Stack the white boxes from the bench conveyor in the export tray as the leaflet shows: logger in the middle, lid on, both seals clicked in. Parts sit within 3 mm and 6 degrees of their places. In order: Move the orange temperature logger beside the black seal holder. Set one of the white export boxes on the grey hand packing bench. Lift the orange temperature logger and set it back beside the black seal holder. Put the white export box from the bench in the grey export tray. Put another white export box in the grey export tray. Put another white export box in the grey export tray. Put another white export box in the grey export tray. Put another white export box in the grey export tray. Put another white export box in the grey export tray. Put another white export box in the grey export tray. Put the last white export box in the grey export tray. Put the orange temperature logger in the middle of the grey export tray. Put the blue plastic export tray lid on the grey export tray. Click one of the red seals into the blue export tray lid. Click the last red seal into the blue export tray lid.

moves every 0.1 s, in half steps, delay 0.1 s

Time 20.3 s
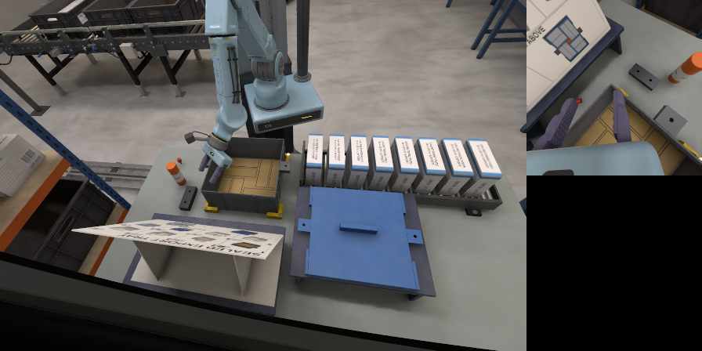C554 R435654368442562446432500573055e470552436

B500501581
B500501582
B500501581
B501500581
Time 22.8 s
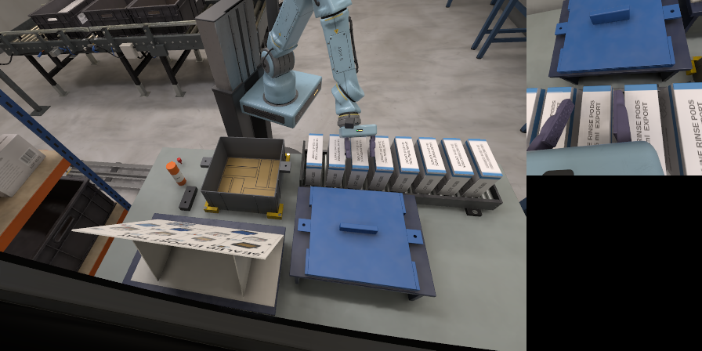C554 R554654373498562421400500503061e529553446

R591500502500504500500
R603500502499504502500
R608500500499504502500
R610500501500504500500
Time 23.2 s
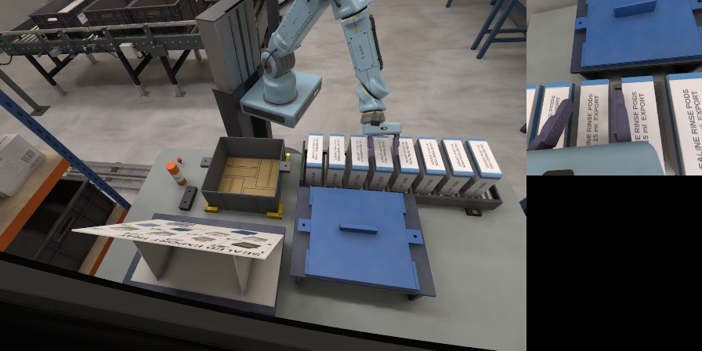C554 R570654373496562421400501505061e540557447

R607498502500504500500e553536496
R606498501500504500500e552540493
R608500500500506500500e556546495
R609500503e559550497
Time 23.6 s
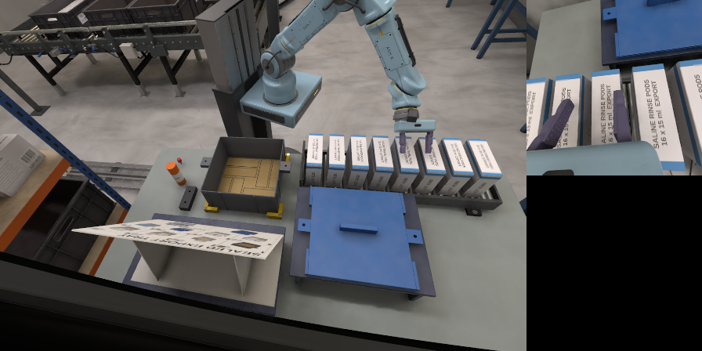C554 R596653374493562422400500509061e552565447

R609500503498504499500e561554498
R606500501498504499500e560560500
R604500500500504500500e559566502
R600498503500504500500e558570504
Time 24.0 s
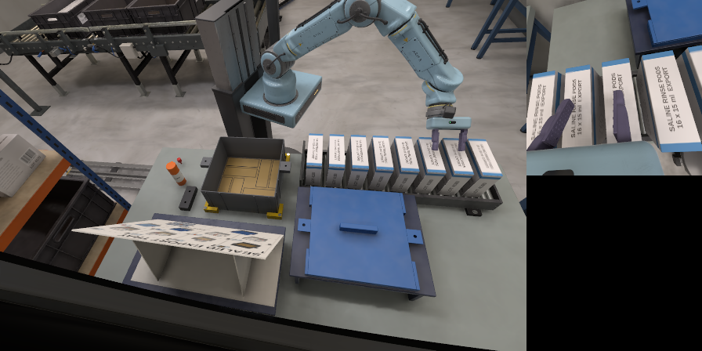C554 R620654374490562422401500513061e565577447

R587498502e553566505
R564500500497502501500e541558505
R548500500
R538500499
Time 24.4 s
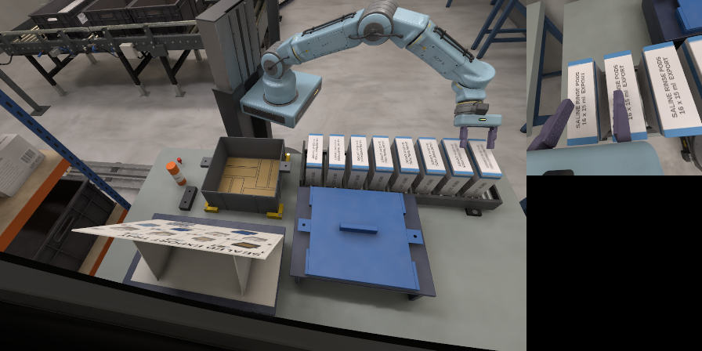C554 R638653375487562422401500516061e577591448

R524498498500500500500
R514500499
hold
hold
